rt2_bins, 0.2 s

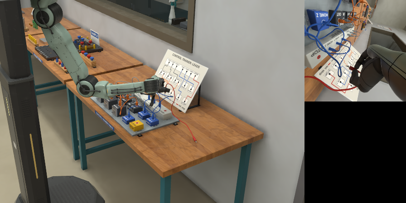R 650 -224 193, 91 6 -41, -6 100 0, 0, tips 24 46 128, 24 70 131, 8 54 75, -13 52 67. Base. Camera -489 -1837 1078, 49 75 -44, 84 -54 1

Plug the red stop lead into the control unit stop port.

0 128 128 128 128 128 128 254 128 128 128 128 128 128 128 128 128 128 128 128 128 128 128
